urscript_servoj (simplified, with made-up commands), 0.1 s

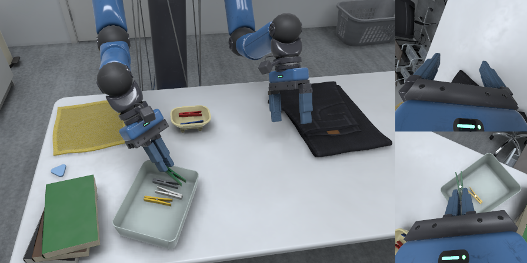R joints -5 46 64 21 -77 148, 784 -69 109, 49 40 -78, 63 -78 -1, 10. L joints 5 31 99 3 -93 108, 699 261 139, 60 1 -80, -74 -37 -56, 94. Torso joints 506. Camera 1281 -63 692, -71 10 -70, 14 99 0
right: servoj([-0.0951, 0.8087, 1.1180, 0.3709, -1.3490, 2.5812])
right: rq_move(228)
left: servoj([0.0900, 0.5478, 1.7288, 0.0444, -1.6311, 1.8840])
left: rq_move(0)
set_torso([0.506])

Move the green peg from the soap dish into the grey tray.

right: servoj([-0.1020, 0.9083, 0.9047, 0.2891, -1.1875, 2.6859])
right: rq_move(255)
